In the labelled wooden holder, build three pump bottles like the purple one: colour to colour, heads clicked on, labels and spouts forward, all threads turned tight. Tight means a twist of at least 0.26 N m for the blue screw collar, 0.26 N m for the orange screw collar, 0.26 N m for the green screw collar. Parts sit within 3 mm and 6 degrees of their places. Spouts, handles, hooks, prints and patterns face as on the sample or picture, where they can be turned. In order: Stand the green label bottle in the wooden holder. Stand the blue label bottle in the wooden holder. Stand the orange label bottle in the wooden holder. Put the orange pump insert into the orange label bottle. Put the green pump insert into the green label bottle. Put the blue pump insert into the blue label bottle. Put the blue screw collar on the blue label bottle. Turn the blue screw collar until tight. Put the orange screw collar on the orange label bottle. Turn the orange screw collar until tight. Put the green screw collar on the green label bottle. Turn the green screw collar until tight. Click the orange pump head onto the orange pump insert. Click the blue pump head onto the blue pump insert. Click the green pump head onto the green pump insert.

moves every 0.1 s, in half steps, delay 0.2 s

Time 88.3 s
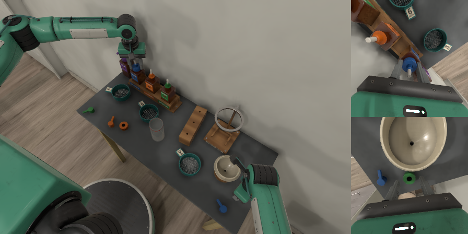C560 R558699280500600500573500568054e543617192 L451676417500600500400500504037e359615399

L496498499500524500500
L496498499500518500500
L496498499500496500500
L496498499500490500500
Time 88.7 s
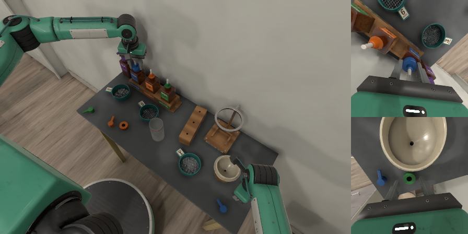C560 R558699280500600500573500568054e543617192 L451676417500600500402500519037e359615399

L499498499
hold
hold
hold
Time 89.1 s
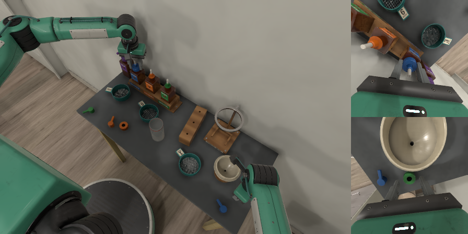C560 R558699280500600500573500568054e543617192 L450676417500600500401500516037e359616399

L497498500500500500511
hold
hold
hold
L499490499
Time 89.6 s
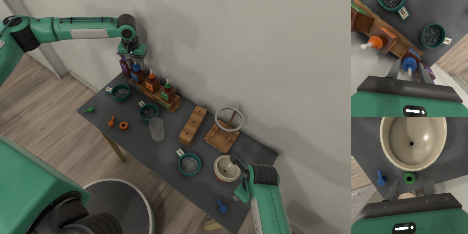C560 R558699280500600500573500568054e543617192 L450676417500600500401500516048e359616399

L499470499
L497448497
L494432492500496500500
L493434479500492500506e493466499
L488460455500488500500e489476500
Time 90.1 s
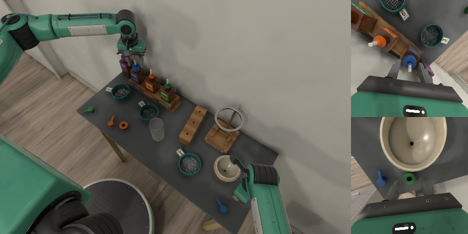C560 R558699280500600500573500568054e543617192 L450668417500600500401500515048e359611399

L482494429500482500500e482494502
L479526410500474500500e480512503
L478548397499468499500e477524503
L476562393499462499500e487528502
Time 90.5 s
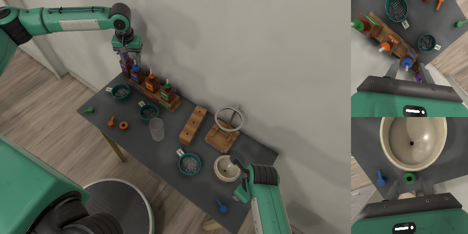C560 R558699280500600500573500568054e543617192 L448662405500600501400500504054e354609400

Re501502504 L475566391499458501500
L476562393500458500500
L476564393499460499500
L475568397497464500500
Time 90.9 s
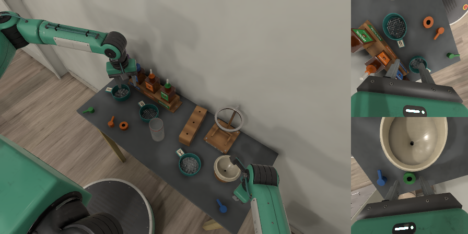C560 R558699280500600500573500568054e543617192 L443677379500600501404501471054e353614400

L479564407499468499500
L484556425500476500500
L487548445500484500500
L491538466499492499500
